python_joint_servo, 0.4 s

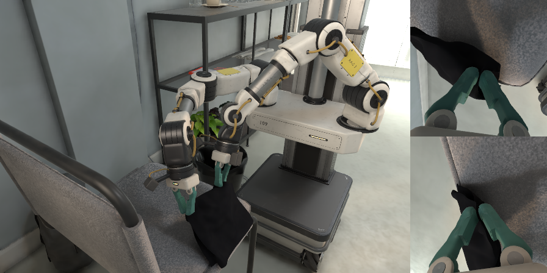R joints 27 87 85 57 104 -71 30, 640 -93 560, 17 27 -95, 0 -96 -27, 2. L joints -38 40 -3 92 -23 34 -36, 503 -81 564, 36 3 -93, -93 0 -37, 2. Torso joints 293. Camera 1052 267 1075, -71 -51 -49, -58 81 -2
right.servo_j([0.470, 1.513, 1.483, 0.995, 1.819, -1.239, 0.515])
right.gripper.move(0.002)
left.servo_j([-0.655, 0.695, -0.045, 1.606, -0.395, 0.587, -0.633])
left.gripper.move(0.002)
torso.move(0.293)

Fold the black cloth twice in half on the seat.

right.servo_j([0.563, 1.523, 1.458, 1.010, 1.805, -1.239, 0.434])
right.gripper.move(0.000)
left.servo_j([-0.887, 0.940, -0.156, 1.264, -0.486, 0.882, -0.406])
left.gripper.move(0.000)
